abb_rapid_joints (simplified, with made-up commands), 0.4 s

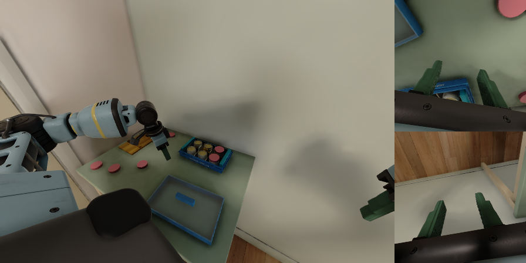R joints 125 33 -76 103 95 -102 57, 496 -128 542, 14 4 -99, -24 97 0, 50. L joints 82 89 -54 116 88 -79 7, 425 464 406, 19 -6 -98, 33 94 1, 59. Torso joints 405. Base. Head 41 32. Camera 181 59 801, 64 56 -53, 66 -75 0
T_ROB_R: MoveAbsJ [125.4,32.8,-76.3,103.4,94.7,-101.6,57.4], v10, fine, tool0;
T_ROB_R: g_MoveTo 49.8;
T_ROB_L: MoveAbsJ [82.0,89.5,-54.4,115.5,88.4,-79.4,7.0], v10, fine, tool0;
T_ROB_L: g_MoveTo 59.2;
Set_torso [405.4];
Set_base [0.0,0.0,0.0];
Set_head [41.3,32.1];

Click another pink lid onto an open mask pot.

T_ROB_R: MoveAbsJ [125.5,32.8,-76.3,103.4,94.8,-101.7,57.4], v10, fine, tool0;
T_ROB_L: MoveAbsJ [81.9,103.8,-61.3,116.1,93.6,-72.7,8.1], v300, fine, tool0;
